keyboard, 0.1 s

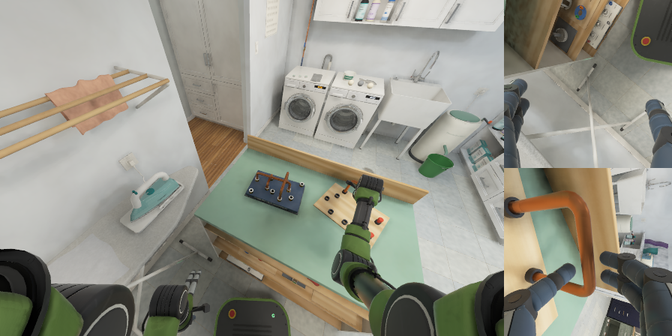R 597 720 519, 65 49 58, 37 -87 32, 27, tips 0 -23 146, 12 21 147, -12 21 147. L -220 799 78, -1 90 44, 2 44 -90, 126, tips 0 75 145, 12 -74 147, -12 -74 147. Base. Camera 1711, 0 73 68, 100 0 0

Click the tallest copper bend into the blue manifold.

R> x6 thumb 0 5 0 index 0 -4 0 middle 0 -4 0
